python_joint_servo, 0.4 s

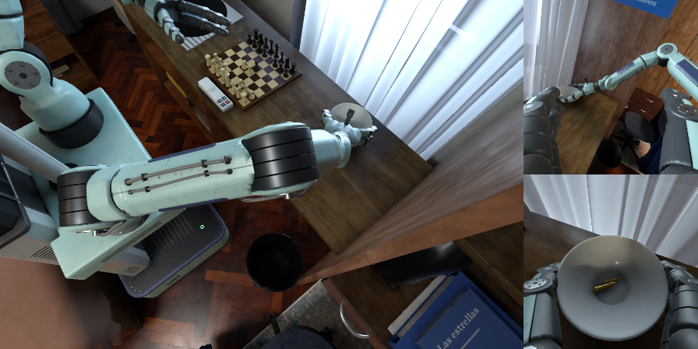R joints 28 51 9 95 110 23 -84, 793 -325 832, 76 32 -57, 38 -92 0, 146, tips 0 -85 179, 15 84 179, -15 83 179. L joints 1 20 -9 135 65 81 -67, 489 31 1122, 27 -96 -7, -87 -28 42, 152, tips 0 92 177, 15 -91 178, -15 -91 178. Torso joints 498. Camera 221 -578 1628, 24 33 -91, 79 -61 -1
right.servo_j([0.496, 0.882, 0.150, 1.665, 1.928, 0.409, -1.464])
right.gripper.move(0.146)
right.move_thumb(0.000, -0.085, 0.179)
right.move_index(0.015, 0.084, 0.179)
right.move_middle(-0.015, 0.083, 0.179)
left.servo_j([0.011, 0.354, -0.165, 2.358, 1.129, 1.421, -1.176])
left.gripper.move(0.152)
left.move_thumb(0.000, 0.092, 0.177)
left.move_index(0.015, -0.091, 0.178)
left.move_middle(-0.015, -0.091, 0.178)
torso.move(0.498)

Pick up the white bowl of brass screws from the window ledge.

right.servo_j([0.498, 0.830, 0.173, 1.683, 1.885, 0.372, -1.388])
right.gripper.move(0.131)
right.move_thumb(0.000, -0.062, 0.185)
right.move_index(0.015, 0.062, 0.184)
right.move_middle(-0.015, 0.056, 0.184)
